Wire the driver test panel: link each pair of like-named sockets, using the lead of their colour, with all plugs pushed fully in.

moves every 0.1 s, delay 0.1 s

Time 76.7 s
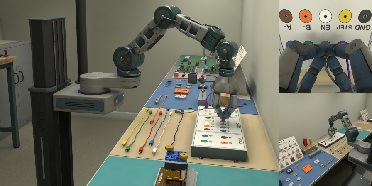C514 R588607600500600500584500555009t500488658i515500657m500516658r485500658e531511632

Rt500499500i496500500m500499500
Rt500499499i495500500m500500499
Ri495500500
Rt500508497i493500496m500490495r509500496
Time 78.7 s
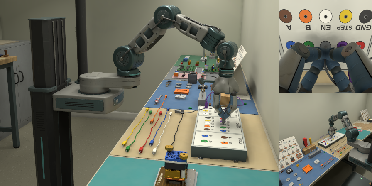C514 R588608600501600500584500555000t500493655i506500654m500511656r488500656e531512632

R500514500
R501513499
R501511499
hold
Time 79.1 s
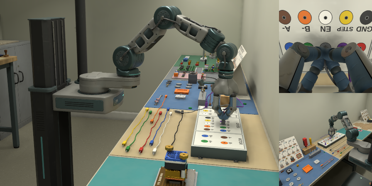C514 R588609600500600500584500555000t500491656i505500654m500510656r489500656e532512631

hold
hold
R501508499i471500476
R501505499t500517488i479500484m500474481r525500481
R500503499t500500496i500500496m500495494r506500494
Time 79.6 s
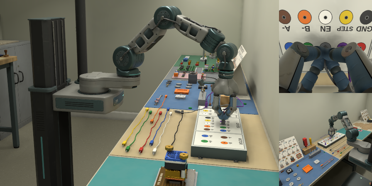C514 R588609600500600500584500555001t500490656i506500654m500510656r489500656e532512632

R500501499t500487501i516500503m500513501r489500501
R501498499t500483503i519500504m500516502r486500502
R501493499t500483503i520500505m500517503r485500503
R500486500t500493501i510500502m500514503r491500502
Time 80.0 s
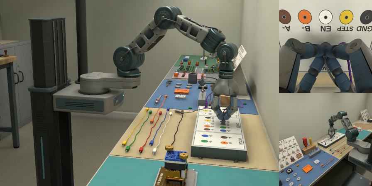C514 R588608600500600500584500555024t500478657i520500656m500520656r479500657e531512632

R500480501i503500501m500510502r497500501
R498472503t500501500i499500500m500506501r501500500
R495467507501501501500t500501500
R488472521503504504500m500498500
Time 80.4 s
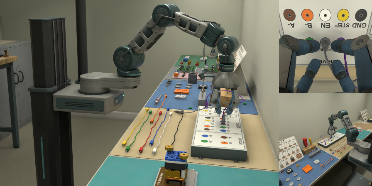C514 R588598601500600500584500555039t500474657i526500658m500532658r474500658e528508634

R482482534505506506500m500494499
R478491541505507508500e491491522
R476497543505508508500
R476499544505508508500
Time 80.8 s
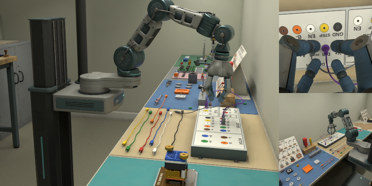C514 R580591616492599507588504547034t500474657i526500658m500527658r474500658e523503643

R476499543505507508500
R476500543504507509500m500499500
R476501544504507509500
R476503543504507509500
